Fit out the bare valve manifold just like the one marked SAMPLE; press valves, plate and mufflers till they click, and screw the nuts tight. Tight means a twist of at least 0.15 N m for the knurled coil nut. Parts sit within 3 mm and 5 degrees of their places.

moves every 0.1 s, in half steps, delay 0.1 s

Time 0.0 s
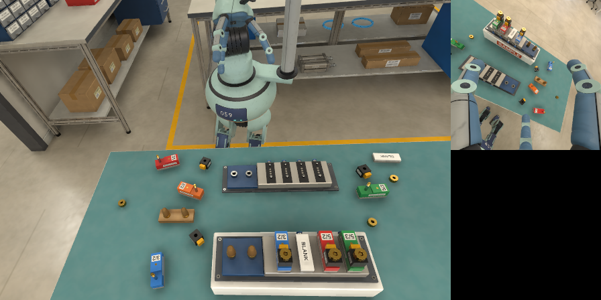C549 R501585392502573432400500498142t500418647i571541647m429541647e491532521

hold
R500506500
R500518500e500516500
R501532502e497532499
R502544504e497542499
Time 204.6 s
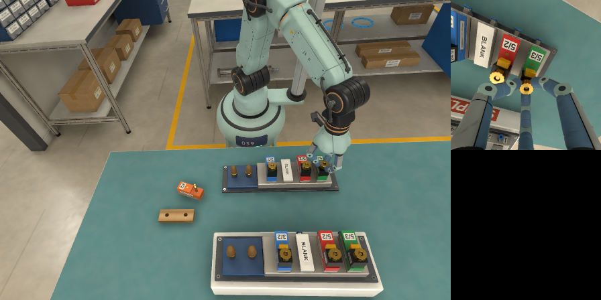C549 R563662371500600500592500462019t500483647i516508647m484509647e523564439

R499500498500618500500
R501500497500618500500
R501498497500618500500
R499498498500620500500
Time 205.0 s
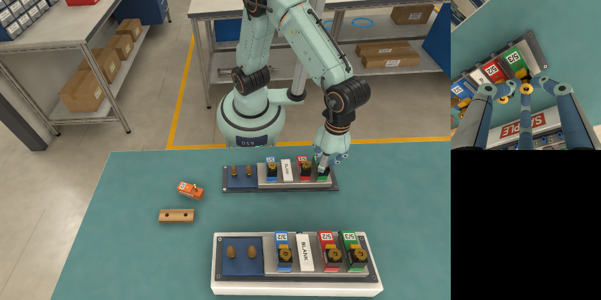C549 R563662371500600500528500404019t500483647i516508647m484509647e523564439

R499500498499618498500t500510495i484496493
R499500498499618498500
R499498498500618500500
R499498498500618500500
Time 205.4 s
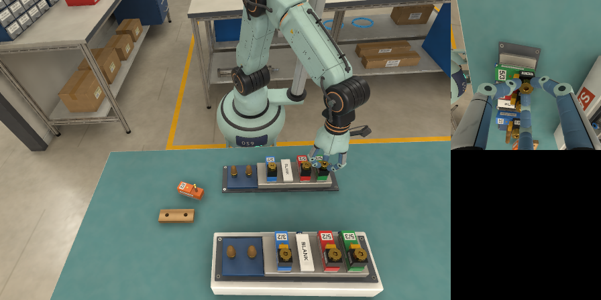C549 R563662371500600500452500412019t500483647i516508647m484508647e522564440

R497498499500618500500
R497498499500618500500
R497500499500618500500
R497498499500620500500
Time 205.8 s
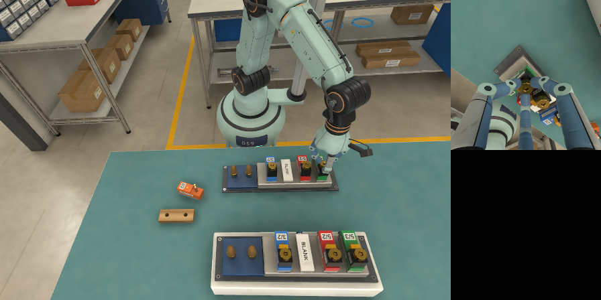C549 R563662371500600500402500482019t500482647i516508647m484508647e523564439

R497498499500614500500t500508497i488497495m510494495
R497498499500584500500t500503499i496499499m504498499
R498498501500552500500t500499500i501500500m500501500
R498498501500526500500t500497500i503502500m498502500
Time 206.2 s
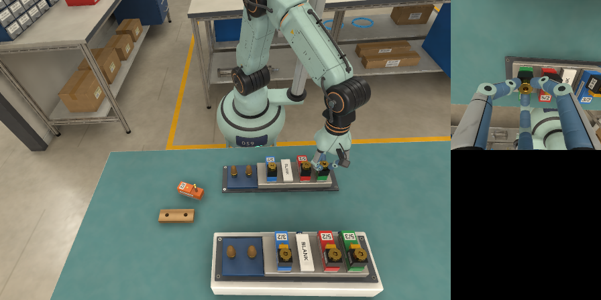C549 R563662371500600500416500554021t500481647i516508647m483509648e523564439

Rt500496499i504503499m497502499
R500500500i503502500
hold
R500500500500496500500i501501500
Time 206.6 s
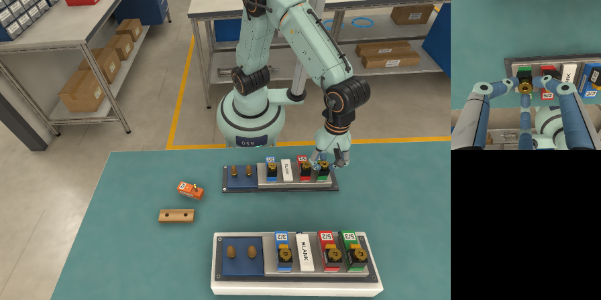C549 R563662371500600500418500557029t500478646i520510647m480511647e523564439

R500500500500484500500i500501500m500501500
R500500500500466500500
R500500500500430500500
R500500500500398500500
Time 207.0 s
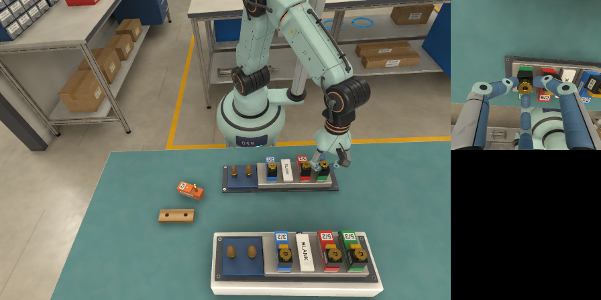C549 R563662371500600500405500531029t500477646i520511647m480511647e523564439

R500500500500386500500
R500500500500382500500
R500500500500380500500
R500500500500384500500
